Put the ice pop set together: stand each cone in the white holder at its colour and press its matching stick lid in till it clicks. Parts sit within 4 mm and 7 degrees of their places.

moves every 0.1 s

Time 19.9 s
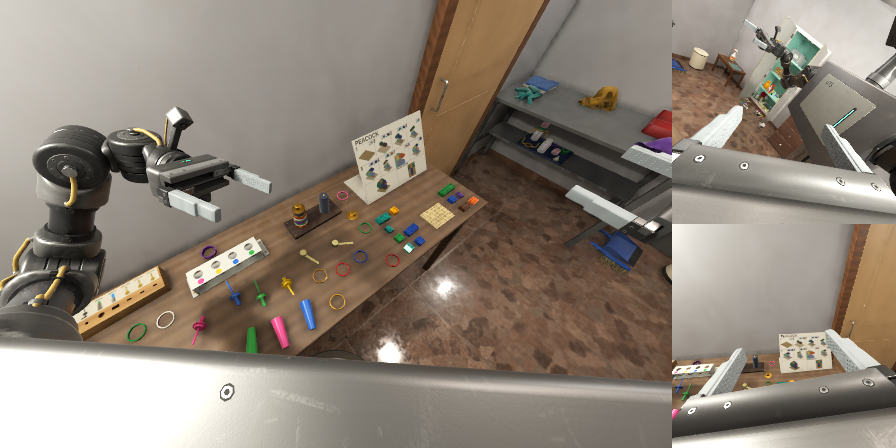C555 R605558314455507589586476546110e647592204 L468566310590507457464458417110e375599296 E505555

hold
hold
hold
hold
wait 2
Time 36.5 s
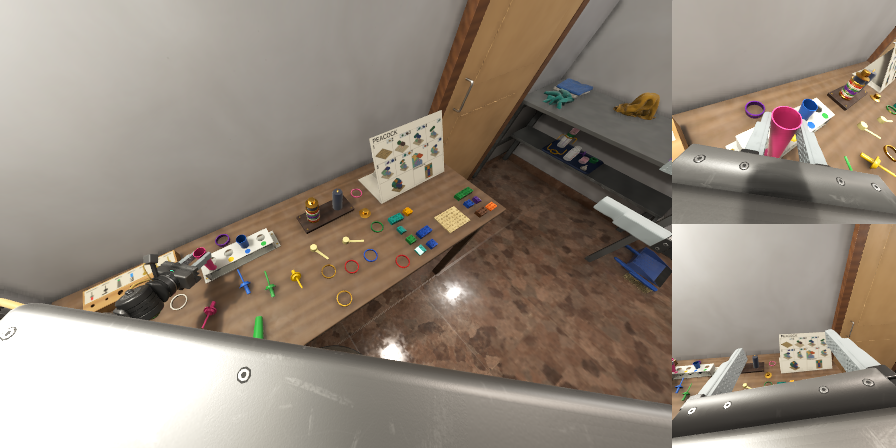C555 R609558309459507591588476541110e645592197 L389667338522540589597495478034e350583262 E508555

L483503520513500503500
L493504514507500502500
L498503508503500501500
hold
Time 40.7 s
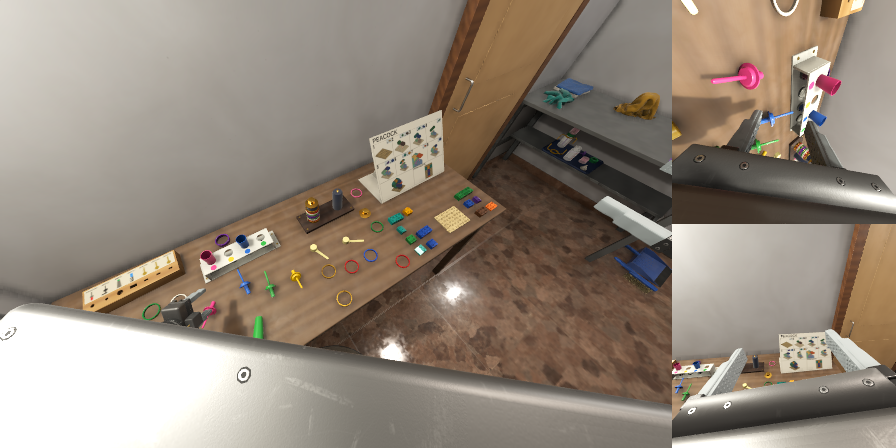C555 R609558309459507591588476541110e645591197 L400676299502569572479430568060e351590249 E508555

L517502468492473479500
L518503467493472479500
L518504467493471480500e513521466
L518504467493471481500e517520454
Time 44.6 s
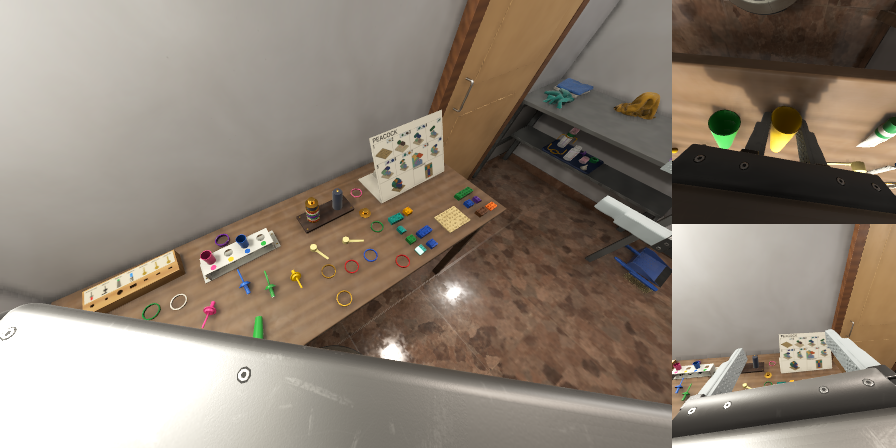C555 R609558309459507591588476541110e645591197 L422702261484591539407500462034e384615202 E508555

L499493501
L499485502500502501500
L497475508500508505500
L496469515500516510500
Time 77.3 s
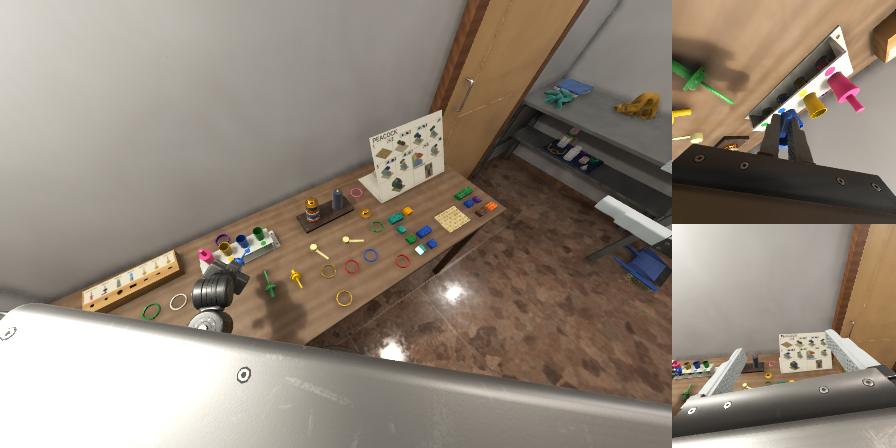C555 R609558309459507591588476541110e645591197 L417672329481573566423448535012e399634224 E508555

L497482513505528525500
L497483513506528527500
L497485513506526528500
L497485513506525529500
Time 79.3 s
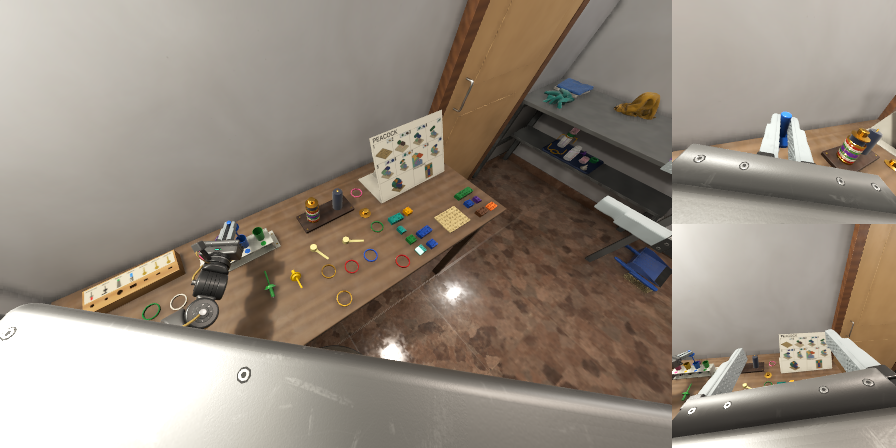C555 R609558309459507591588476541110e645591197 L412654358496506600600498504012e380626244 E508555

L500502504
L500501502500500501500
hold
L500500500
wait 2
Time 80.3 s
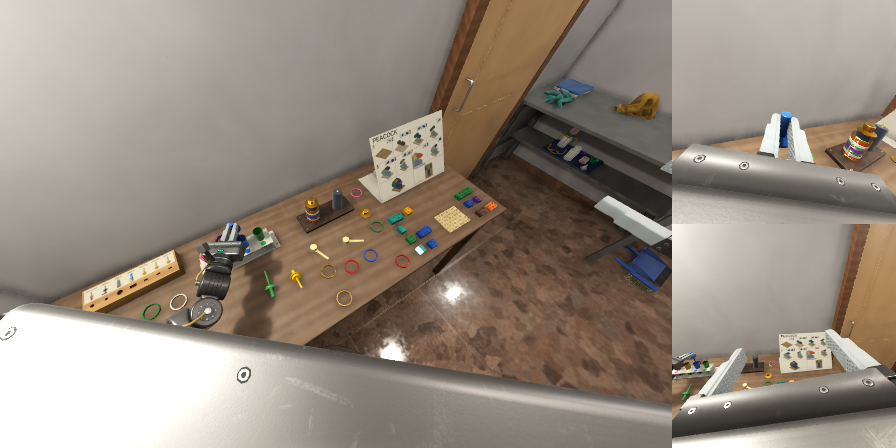C555 R609558309459507591588476541110e645591197 L412660360497505600600500503012e382627245 E508555

L500525500
L500525500
L500522499
L500518499
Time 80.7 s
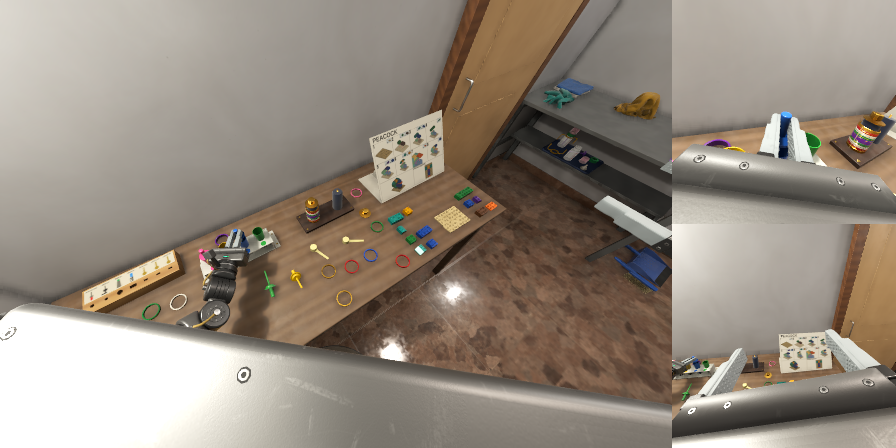C555 R609558309459507591588477541110e645591197 L411669360496505600600500504012e387631246 E508555

L500514500
L500510500
L500509500499500499500
L500509500498500500500
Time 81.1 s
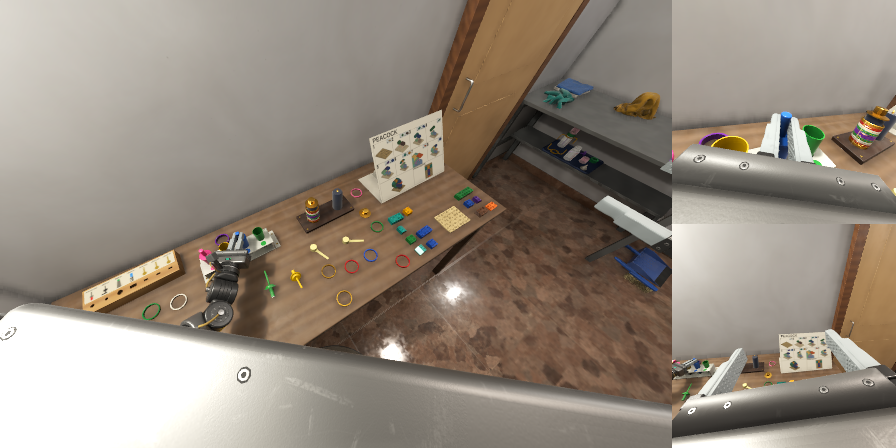C555 R609558309459507591588476541110e645591197 L411673360497505600600499504012e390632247 E508555

L500511500
L500513500497500500500
L499514500
hold
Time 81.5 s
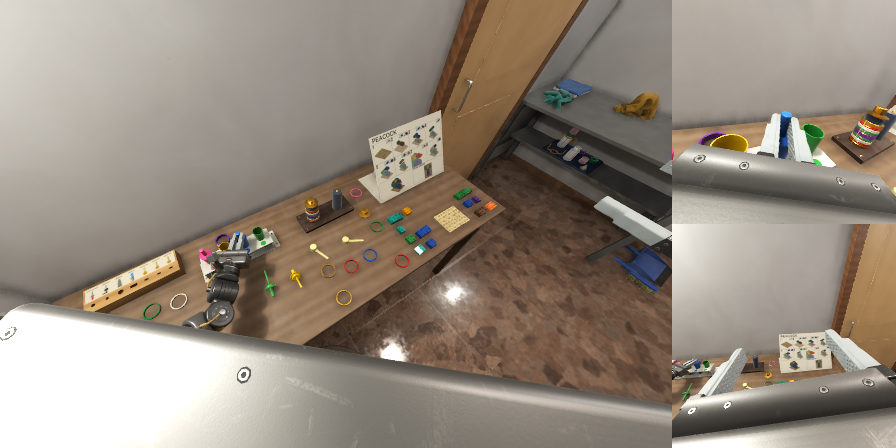C555 R609558309459507591588477541110e644592198 L411673361496505600600500504012e390633248 E508555

hold
L499507501497500500500
L499502501498500500520
L499501501
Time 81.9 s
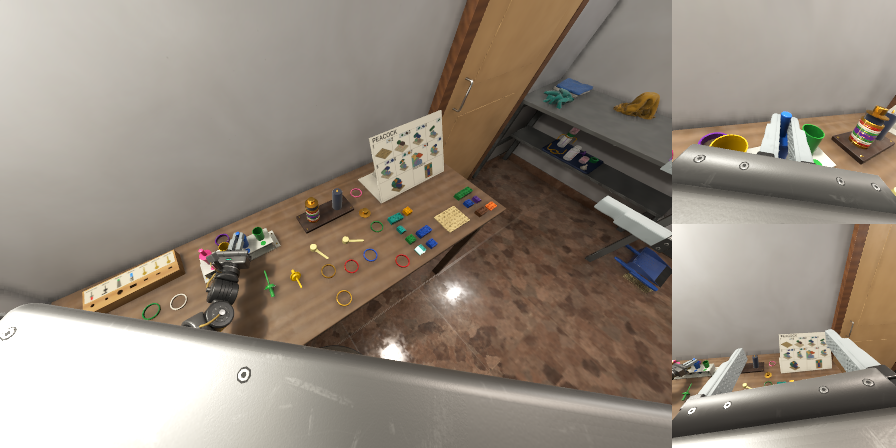C555 R609558309459507591588477541110e645591197 L411673360496505600600500504012e390633247 E508555

hold
hold
L500498499
hold
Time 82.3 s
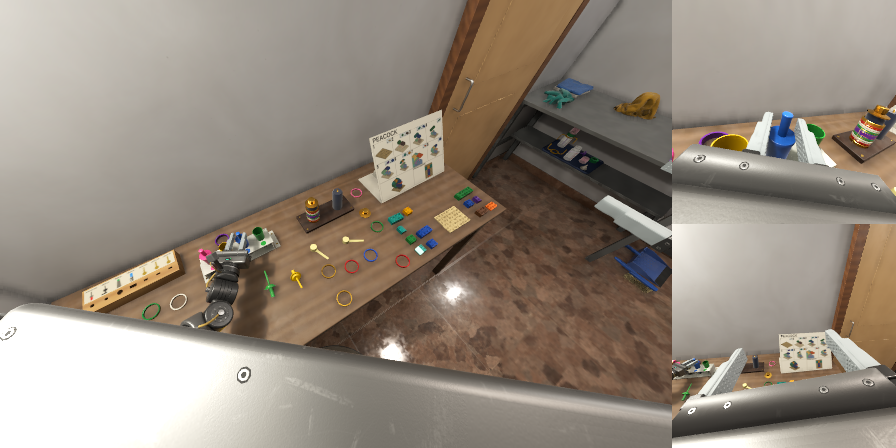C555 R609558309459507591588476541110e645591197 L411673360496506600600500504032e390632247 E508555

L500499499
L500495496
L500489491500500499500
L501482484498499491500
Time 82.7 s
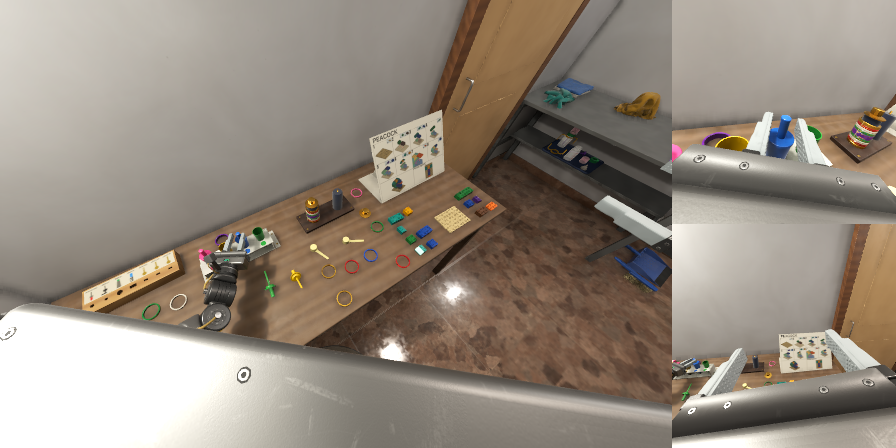C555 R609558309459507591588476541110e645591197 L412670357496507600600498504032e388631245 E508555

L503478480496497481508
L505479479493495472500
L506483482492493467500
L507487483492491464500
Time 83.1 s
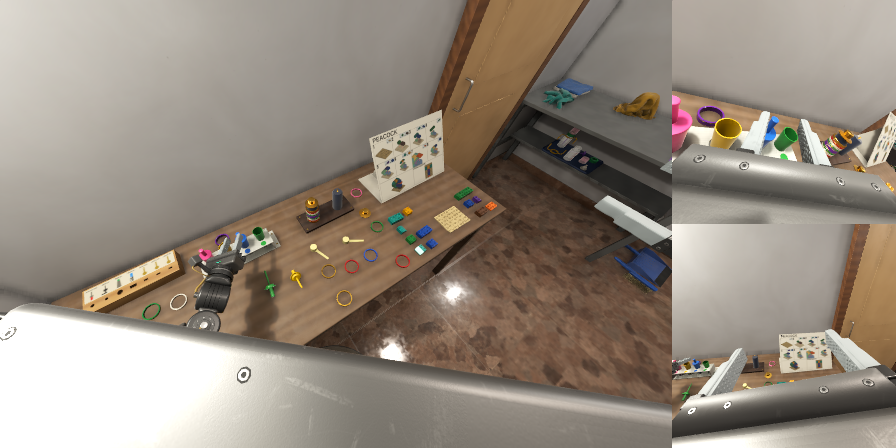C555 R609558309459507591588476541110e645591197 L414662349493519598590460514040e383627236 E508555

L508490484492490464500
L509493484492489465500
L509494484492487465500
L510496483492485465500
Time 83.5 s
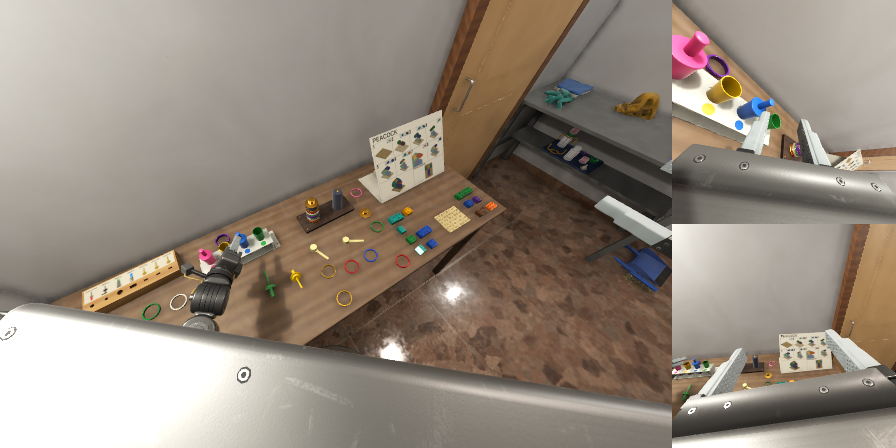C555 R609558309459507591588476541110e645591197 L417659342490534594556424533040e384627230 E508555

L511497483493484466500
L512499483493483467500e516507489
L512500483493482468500e519508490
L513502483494481469500e525511490
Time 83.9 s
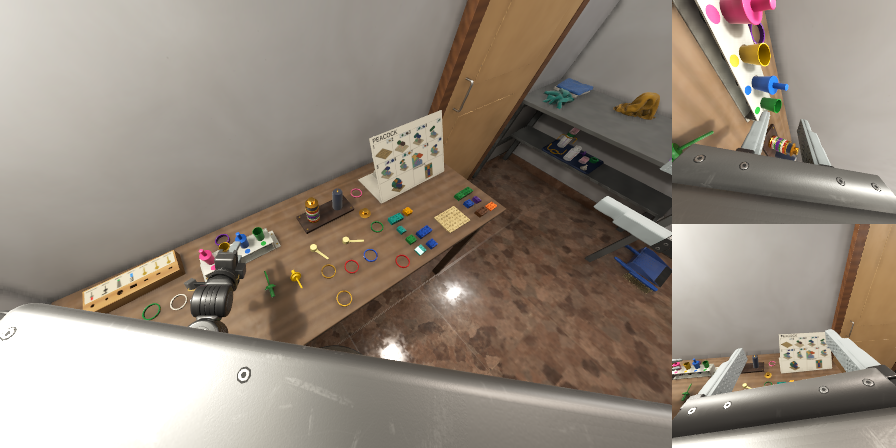C555 R609558309459507591588476541110e645591197 L422659335487548587506413549040e391630225 E508555

L514503482494479469500
L514504482494478470500
L515505482494477470500
L515507482495476472500
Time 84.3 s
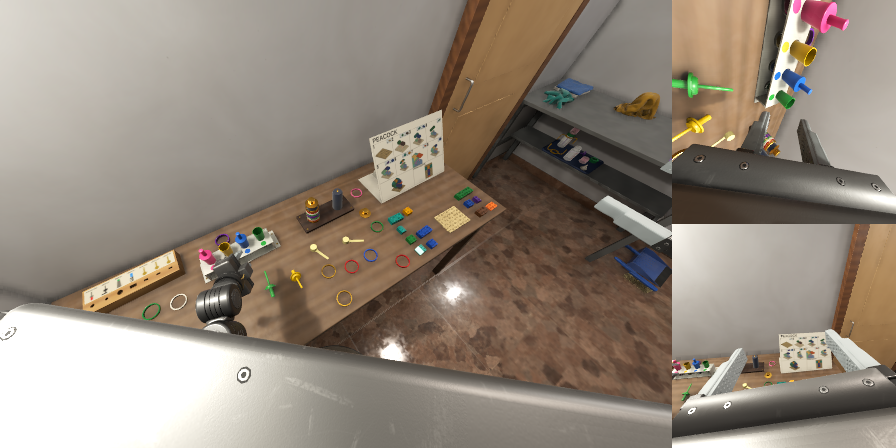C555 R609558309459507591588477541110e645591197 L428661327485561578454426549040e406636220 E508555

L515509482495475473500
L516511481495473474500
L517512481495472474500
L517515480495472476500
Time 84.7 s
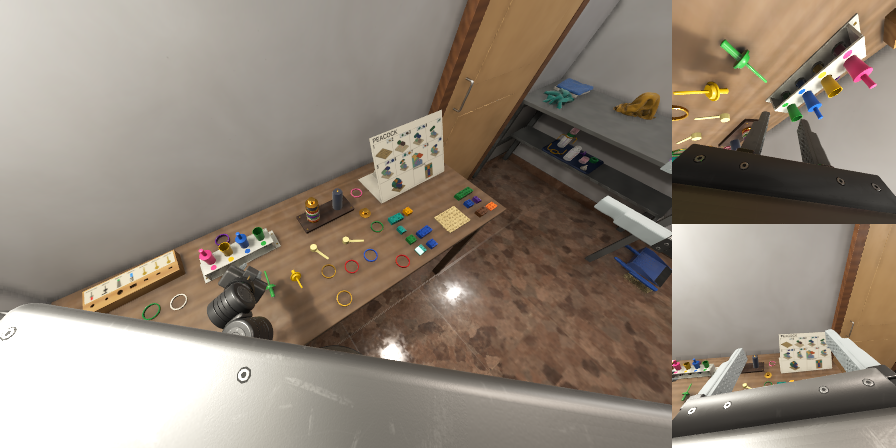C555 R609558309459507591588476541110e645591197 L435665320483572567416454528040e430640216 E508555

L517517481495471477500
L517521481495470478500e541499505
L516523482496470479500e520500509
L514528484496470481500e508502508
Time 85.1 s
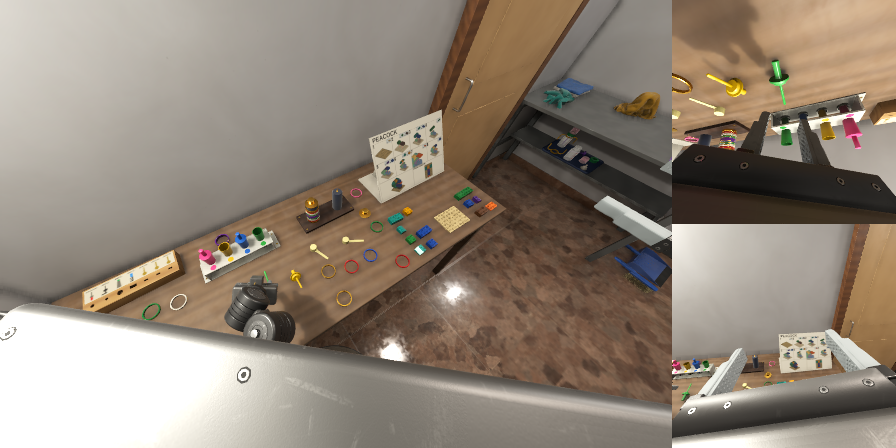C555 R609558309459507591588477541110e645591197 L442674312481582554402484490040e446640217 E508555

L512531487496472483500e507501506
L509531491497477487500e502500503
L506528495498482491500e498500502
L502521498498490495500e496500500
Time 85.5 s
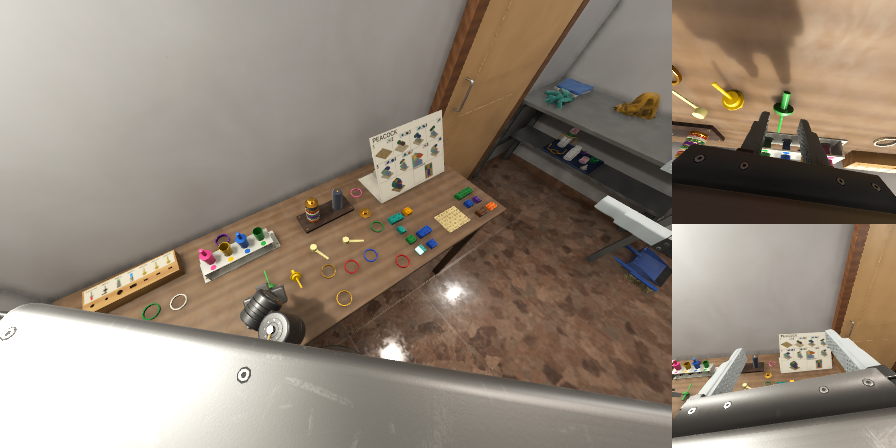C555 R609558309459507591588477541110e645591197 L445686309480587545408499460040e448640219 E508555

L500514500e497499498
L499508501e498500497
L500503500500500500500
L500500500
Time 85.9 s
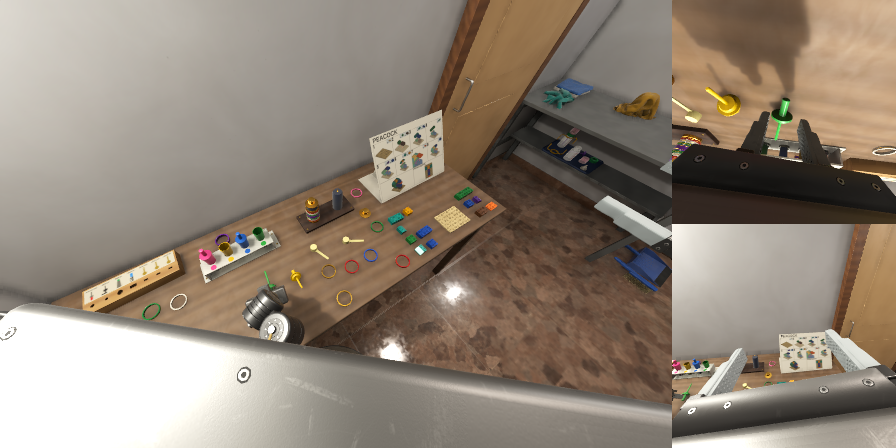C555 R609558309459507591588476541110e645591197 L445689309480588544409500459040e448640218 E508555

hold
hold
L498505503
L497512506
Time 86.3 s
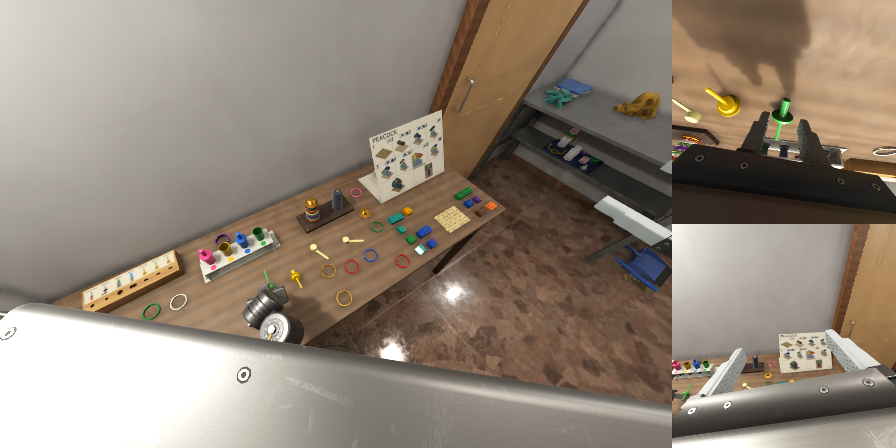C555 R609558309459507591588477541110e645591197 L445690310480587544409500459040e447640218 E508555

L495519510
L494523512
L495523511
L496518508
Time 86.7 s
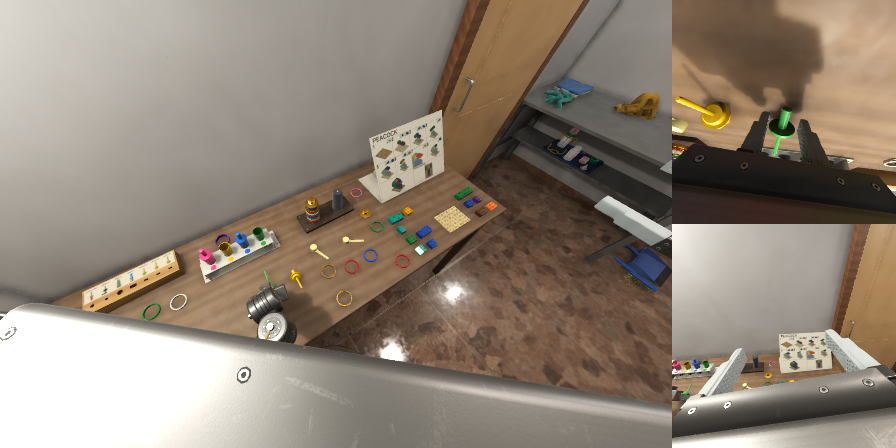C555 R609558309459507591588476541110e645591197 L443699314480588544409499459040e441641221 E508555

L498512506
L498507504
L499503502
hold
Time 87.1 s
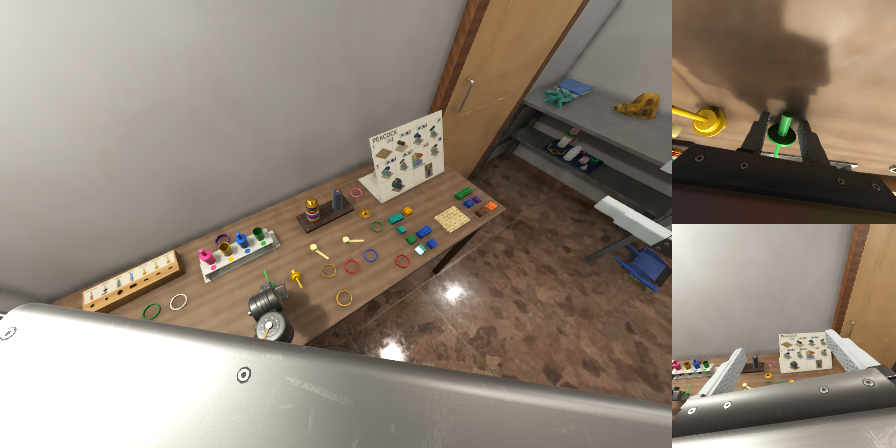C555 R609558309459507591588477541110e645591197 L442702315480588544409499459040e439641222 E508555

L500500500
L500500500500500499460
hold
hold
hold
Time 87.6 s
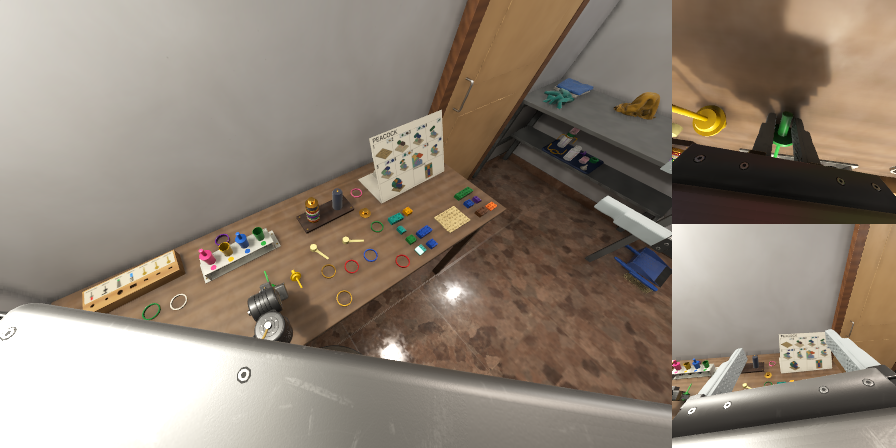C555 R609558309459507591588476541110e645591197 L442702316480588544409500459016e439641222 E508555

hold
hold
hold
hold
L500493500
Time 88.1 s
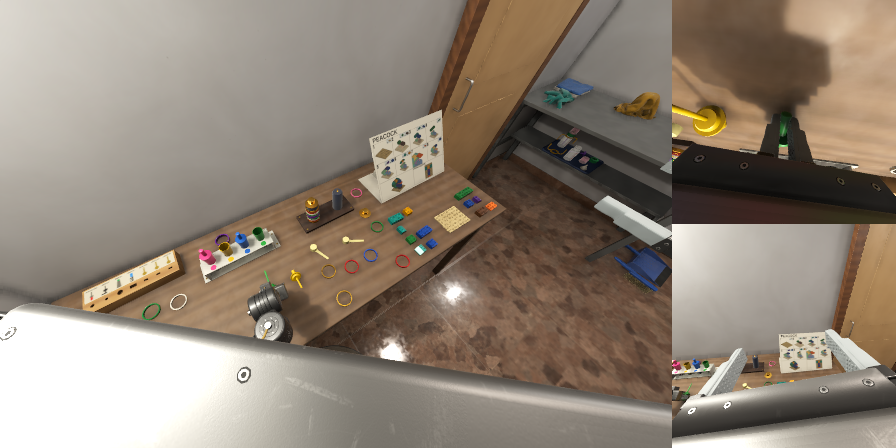C555 R609558309459507591588477541110e645591197 L442702315480588544409500459012e439641222 E508555

L499484502501502501500
L498472505501508506500
L497464509501516511500
L496463512502524516500
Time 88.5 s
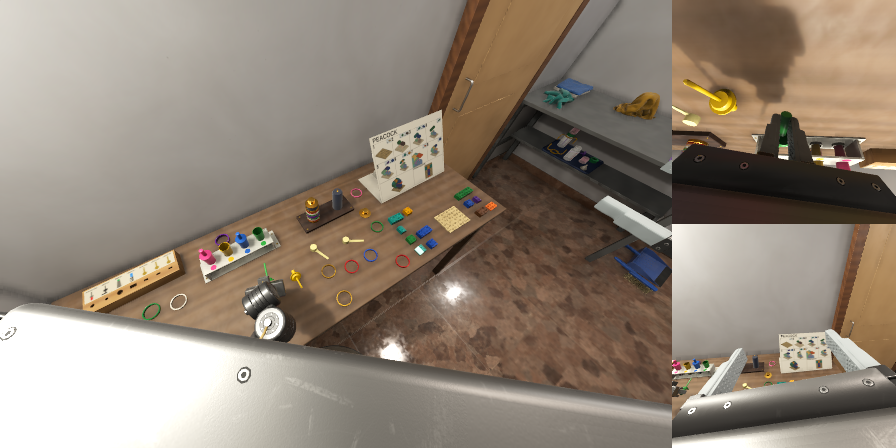C555 R609558309459507591588477541110e645591197 L441689318479585549404492474012e439642224 E508555

L495466514502529520500e496501505
L494470516502530523500e501500502
L494473516502529524500e498501503
L494475517502529526500
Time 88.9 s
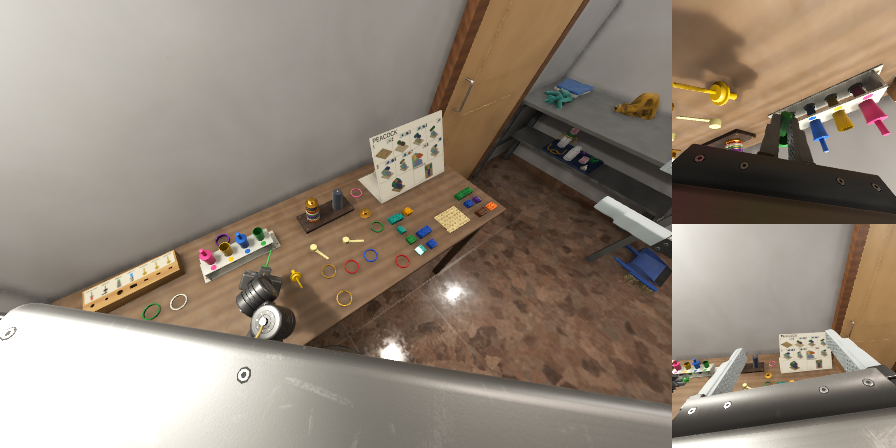C555 R609558309459507591588477541110e645591197 L439677324476576560409461514012e437642226 E508555

L494477517502529527500
L494479518501527527500
L494481518501526528500
L494481519501525530500
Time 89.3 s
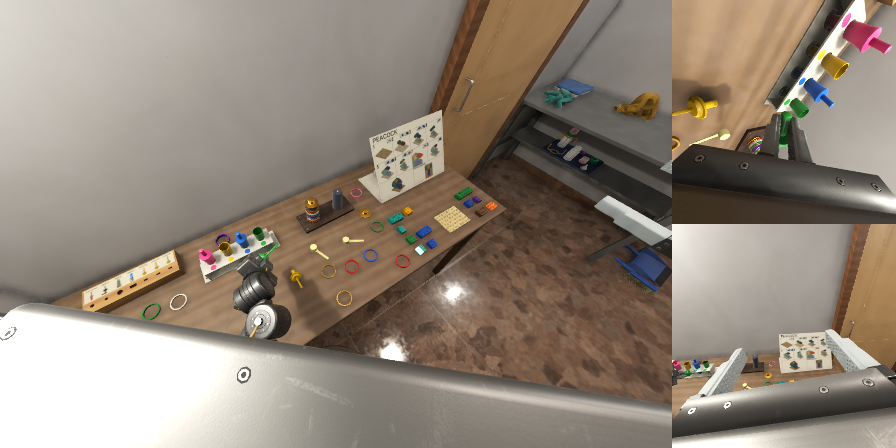C555 R609558309459507591588476541110e645591197 L437669332474565571443430543012e431643228 E508555

L494483519501524530500
L493484519501523531500
L493485519500522532500
L493486519500520532500
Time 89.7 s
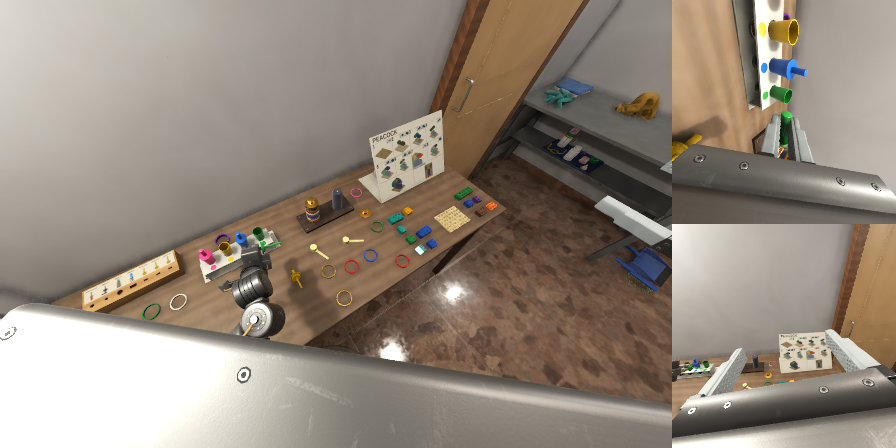C555 R609558309459507591588476541110e645591197 L434662340472552580494415553012e423643233 E508555

L493486520500519533500e478498516
L493487521500518534500
L493488522500517535500
L493490522500515535500
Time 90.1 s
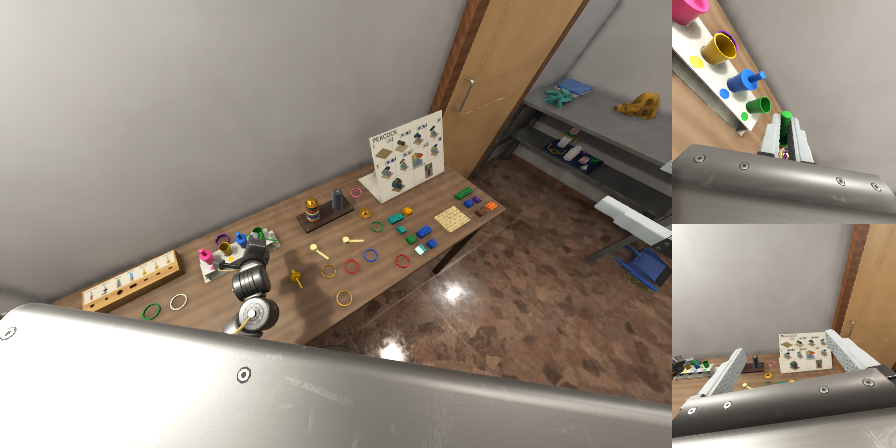C555 R609558309459507591588476541110e645591197 L431657348471538588547426548012e415642239 E508555

L493491522500514535500
L492492523499513536500e479495523
L492493523499512536500e479494526
L492496524499510535500e484494524
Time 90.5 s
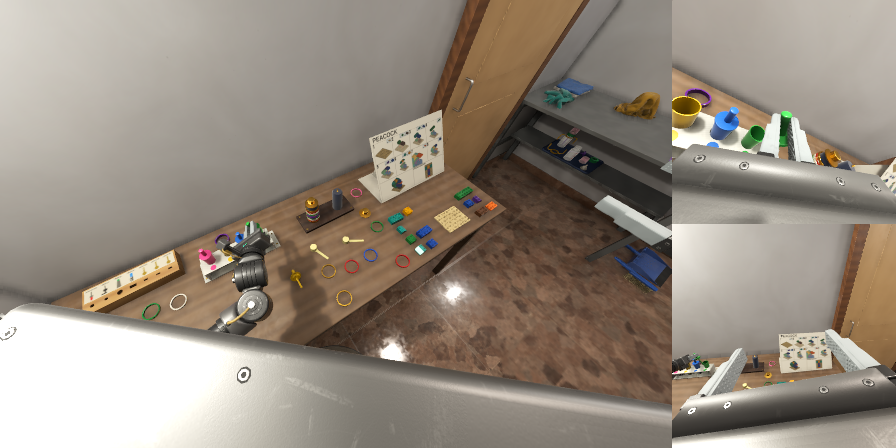C555 R609558309459507591588477541110e645591197 L428654358471524593585461537012e407640248 E508555

L492498523500508533500e490495521
L494500521500506528500e494496518
L494502517500504523500e496497516
L496503513500502514500
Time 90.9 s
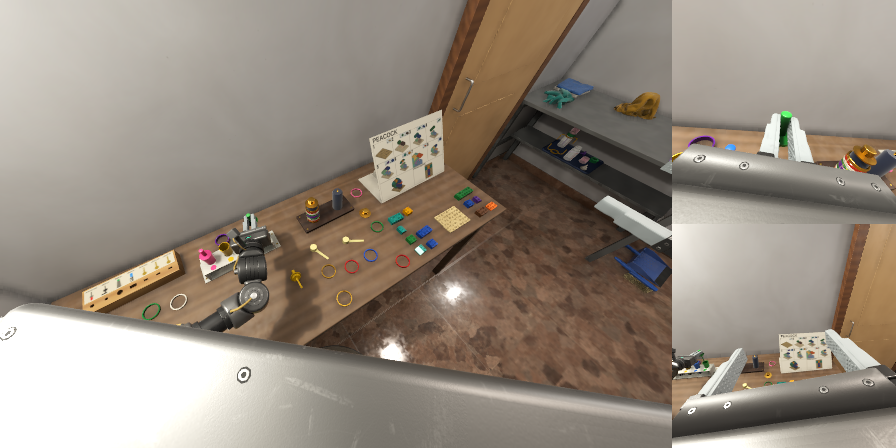C555 R609558309459507591588476541110e645591197 L425654366471513595595496530012e404638256 E508555

L497503509500501507500
hold
L499501501500500501500
L500500500
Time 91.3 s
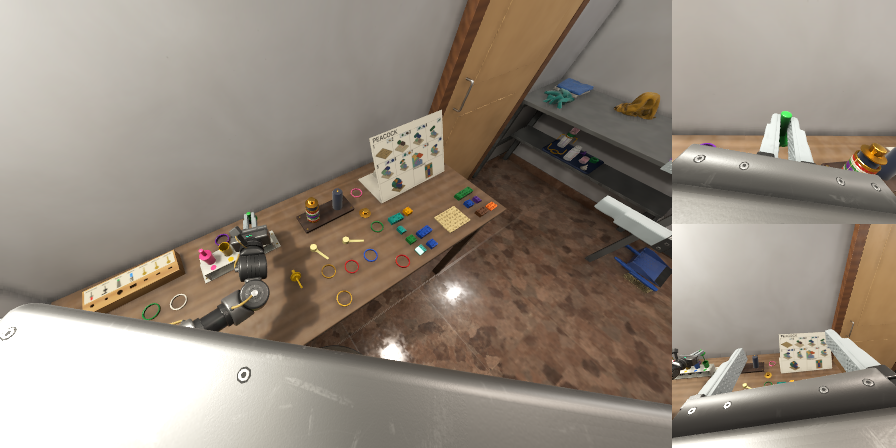C555 R609558309459507591588476541110e645591197 L425655368471512595596500529012e404638258 E508555

hold
hold
L500504500
L499509500499500500500
L499516500
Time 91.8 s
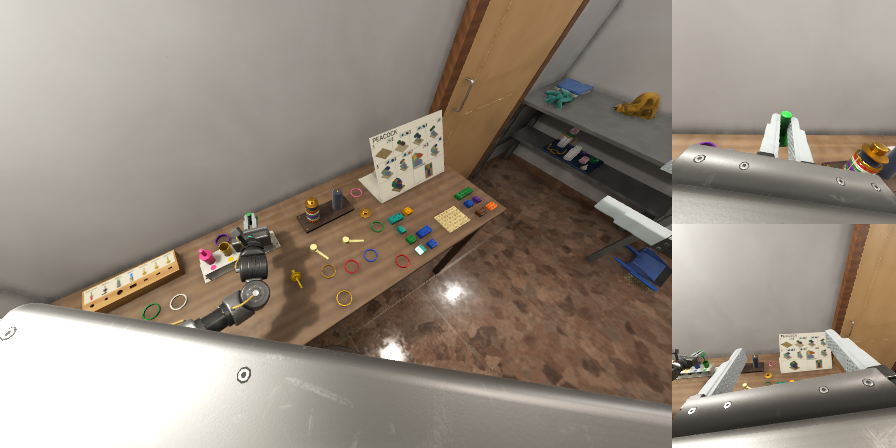C555 R609558309459507591588477541110e645591197 L425657368471512595596500529012e405638258 E508555

L500522500
L501525500
L500525500
L500522500
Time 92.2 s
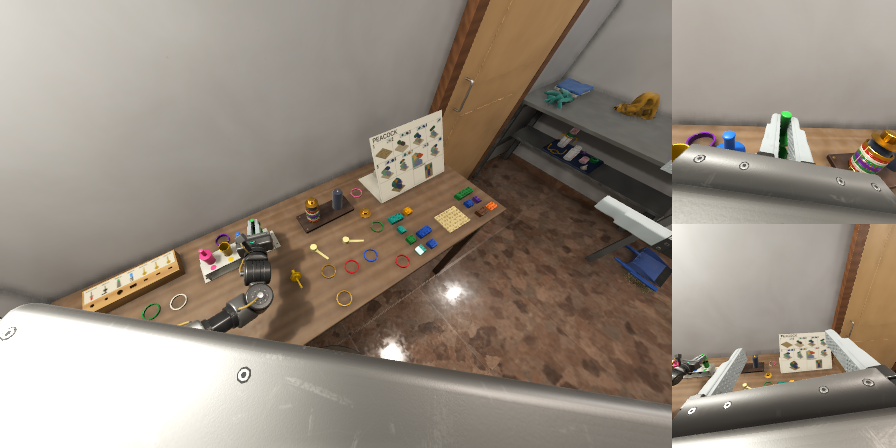C555 R609558309459507591588477541110e645591197 L425666368471512595596500529012e408639258 E508555

L500518500
L500513500
L500510500
L500509500
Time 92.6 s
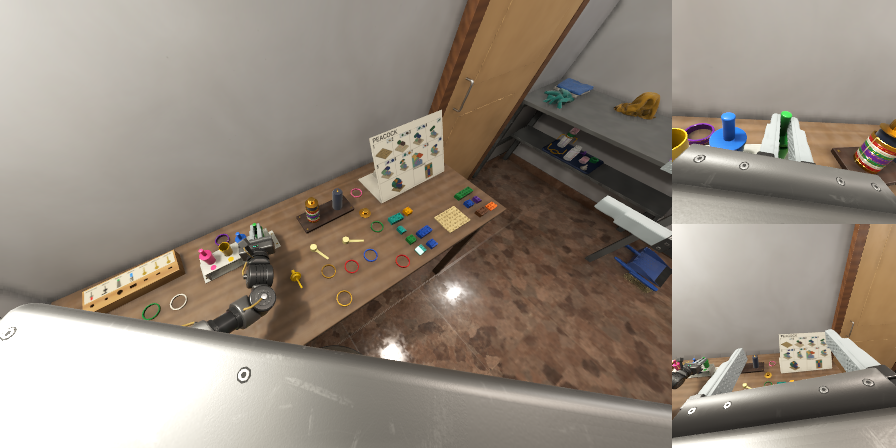C555 R609558309459507591588476541110e645591197 L425672368471512595596500529012e410640258 E508555

L500509500499500499500
L500510500498500499500
L500513500
L500513501497501499500
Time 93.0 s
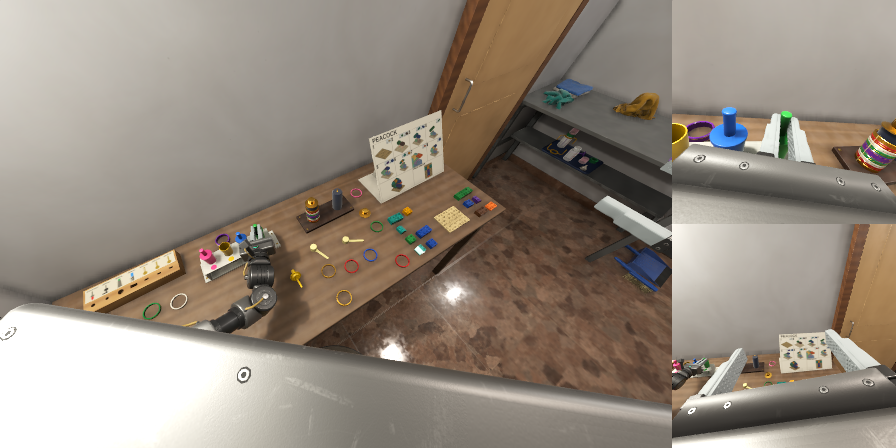C555 R609558309459507591588476541110e645591198 L424674369471511595595500530012e411640260 E508555

hold
hold
hold
hold
L500507501497500500500
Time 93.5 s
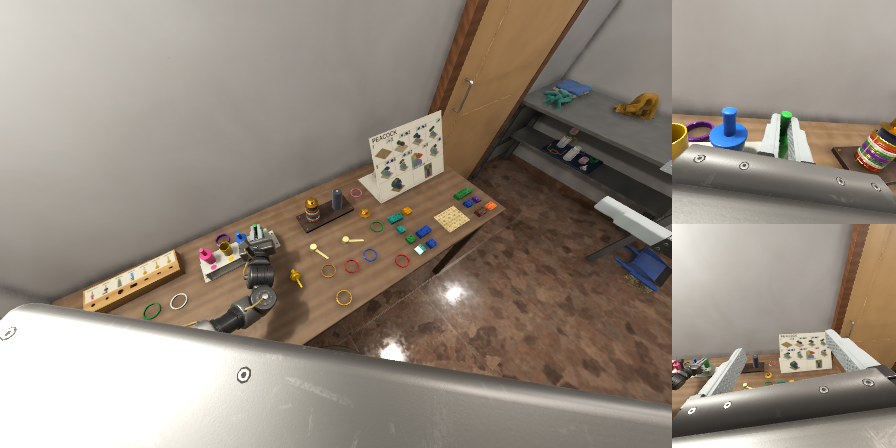C555 R609558309459507591588476541110e644591198 L424673369471511595596500529012e411640260 E508555

L500502501498500500520
L500500501
hold
hold
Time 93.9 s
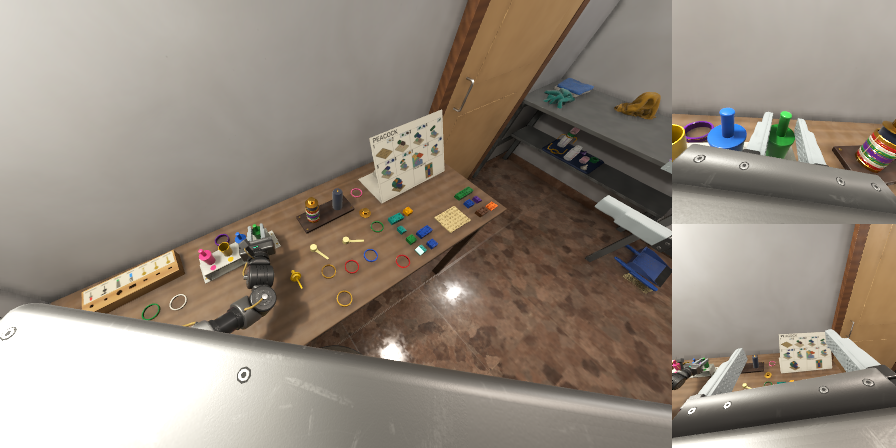C555 R609558309459507591588477541110e645591196 L425673368471513595596500529032e411640258 E508555

L501498498
L501494495
L500488491500501499500
L497478484497503492500
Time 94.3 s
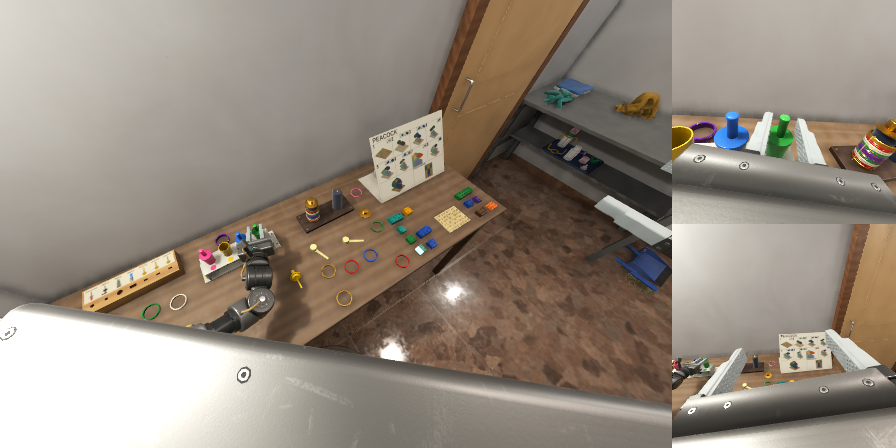C555 R609558309459507591588477541110e645591197 L425670365472514595596499528032e409640256 E508555

L494471479493505484508
L496473478489509476500
L501480480486513471500
L507487482483515469500
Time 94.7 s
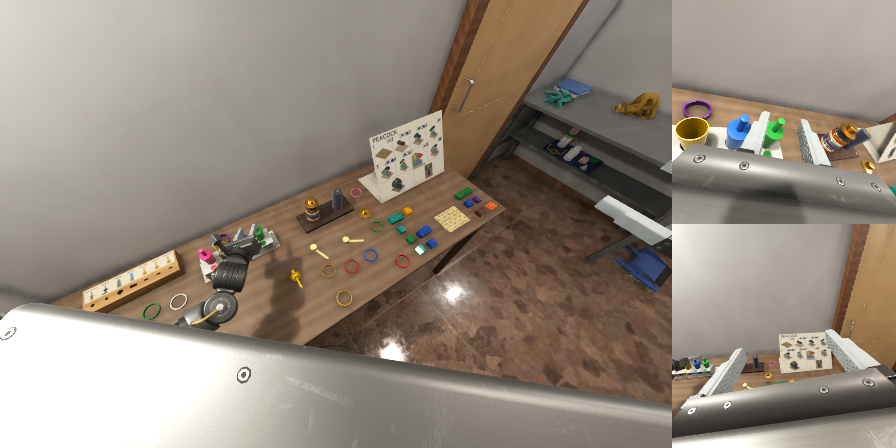C555 R609558309459507591588476541110e645591197 L425660357494536593593469518040e387630249 E508555

L512493484481516470500
L517499484479518471500
L520504482477519473500
L523508479474521477500
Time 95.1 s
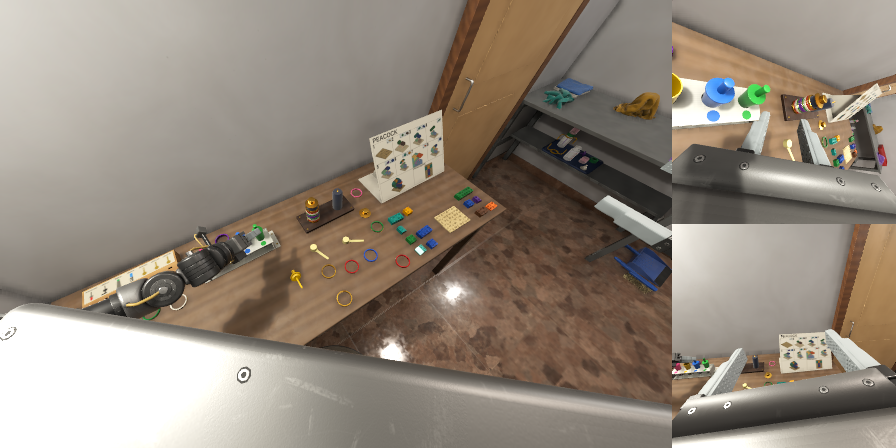C555 R609558309459507591588476541110e645591197 L431659351529554579581442510040e362606257 E508555

L525512478472521481500
L527516478468521487500
L528520479466520494500
L528523482464516501500
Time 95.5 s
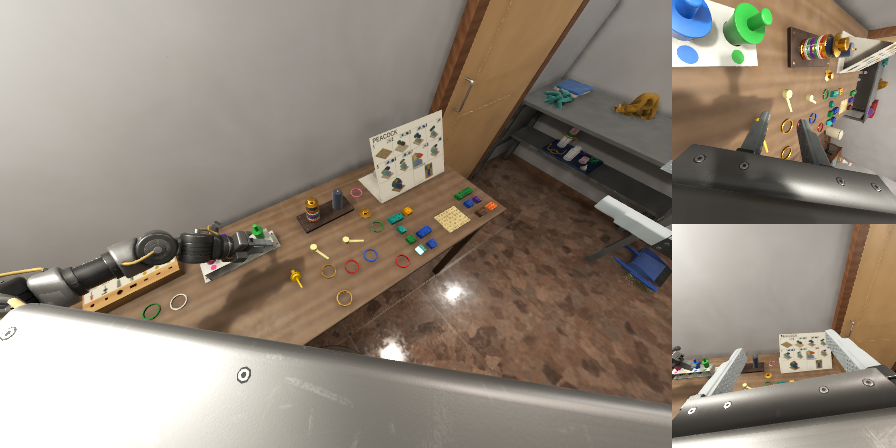C555 R609558309459507591588476541110e645591197 L443666341559573535573433518040e359598272 E508555

L528525483463512508500
L526526487464508514500
L524526490465504518500e562507574
L521526494468499521500e565496572
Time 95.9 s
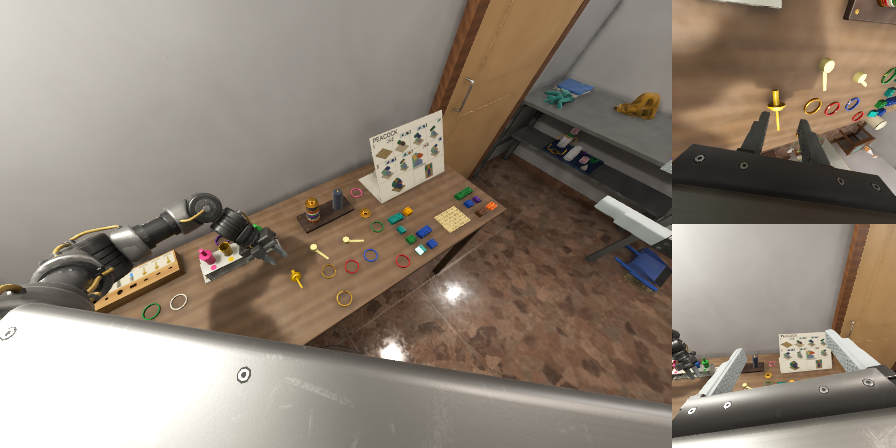C555 R609558309459507591588476541110e645591197 L453677335544589490585462537040e378603297 E508555

L517525498471496522500e568488567
L512522503477494520500e564486554
L507518506483494516500e556487540
L504514506490496510500e539491524
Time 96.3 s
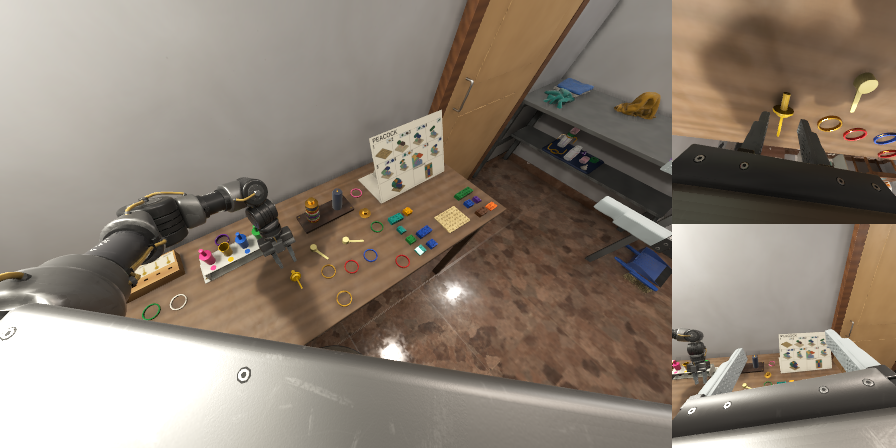C555 R609558309459507591588477541110e645591197 L457686336523591465586497550040e402599319 E508555

L502510506e523495513
hold
L500502502
hold
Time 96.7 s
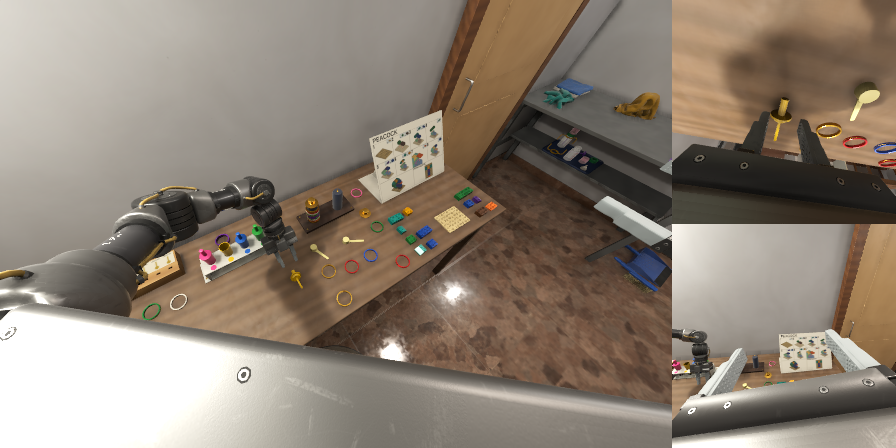C555 R609558309459507591588476541110e645591197 L458688338522591464586499551040e409597323 E508555

L500500500500500501500
hold
hold
L501506497
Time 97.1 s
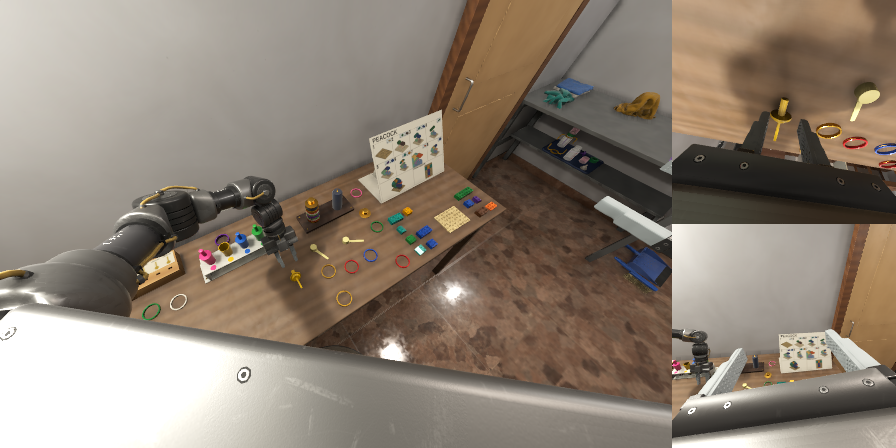C555 R609558309459507591588477541110e645591197 L458688338521591464586500551040e409597323 E508555

L503513495e504501501
L505521492e506500501
L506524491e508504500
L506523490
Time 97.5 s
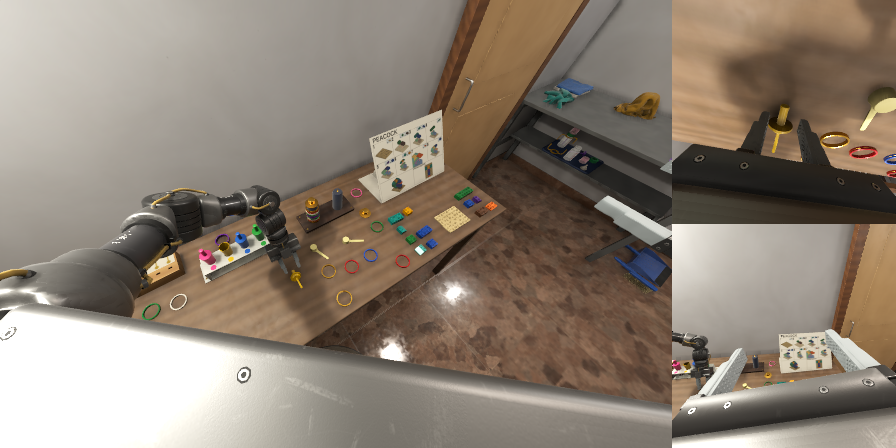C555 R609558309459507591588476541110e645591197 L460696335521591464586500551040e412598323 E508555

L505519492
L502513495
L501508496
L501504498
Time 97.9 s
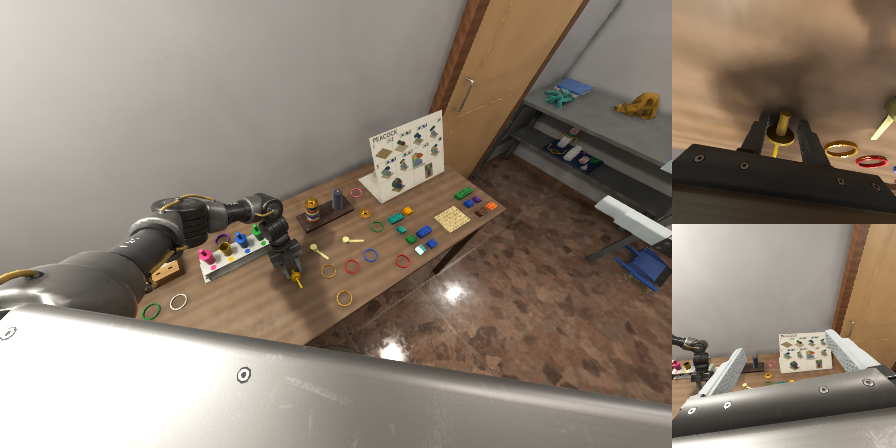C555 R609558309459507591588476541110e645591197 L461702332521591464586500551040e414602322 E508555

hold
L500500500
L499499500500500500460
hold
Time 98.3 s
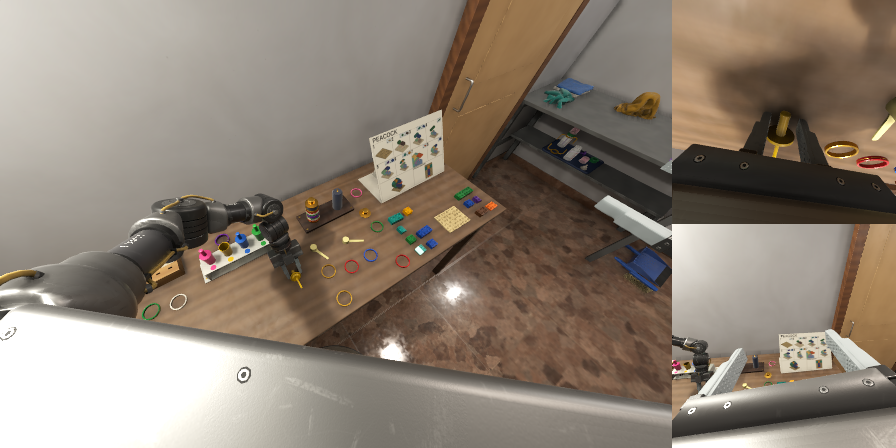C555 R609558309459507591588477541110e645591197 L461702332521591464586500551029e414602322 E508555

L500500500
hold
hold
hold
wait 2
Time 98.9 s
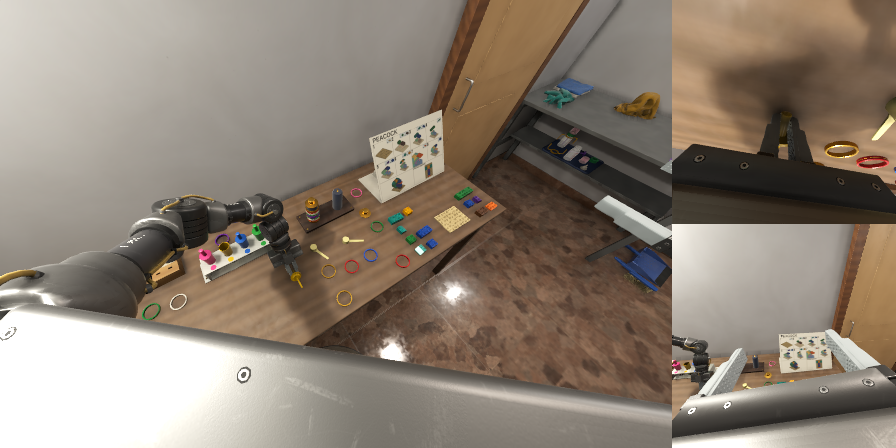C555 R609558309459507591588477541110e645591197 L461702332521591463586500551012e414602322 E508555

L500493500
L498484501501500499500
L492470503508502497500
L486461504516504495500
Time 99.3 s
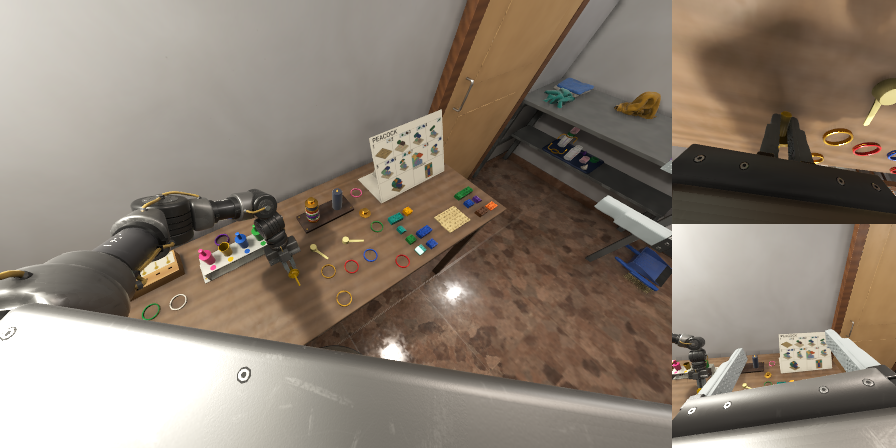C555 R609558309459507591588477541110e645591196 L459693333523593470587494549012e406599321 E508555

L480458506524506492500
L475460508529507491500
L470463509533508492500
L469467509535509494500
